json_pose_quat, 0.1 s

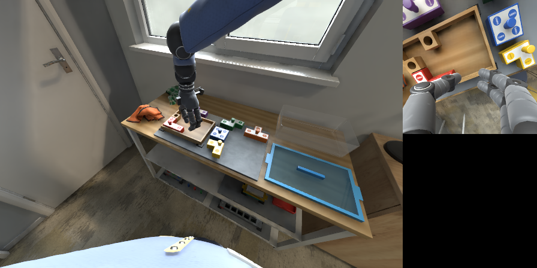R 605 199 113, 0 0 -100, -64 -76 0, 36, tips 0 -30 177, 15 28 178, -15 28 178. Camera 134 19 544, 68 17 -71, 25 -97 0
{"arm": {"position": [0.605, 0.199, 0.113], "rotation": [0.001, 0.939, -0.343, -0.001], "gripper": 0.036, "thumb": [0.000, -0.030, 0.177], "index": [0.015, 0.028, 0.178], "middle": [-0.015, 0.028, 0.178]}}

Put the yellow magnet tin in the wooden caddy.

{"arm": {"position": [0.589, 0.138, 0.113], "rotation": [0.001, 0.944, -0.331, -0.002], "index": [0.015, 0.028, 0.177], "middle": [-0.015, 0.029, 0.178]}}
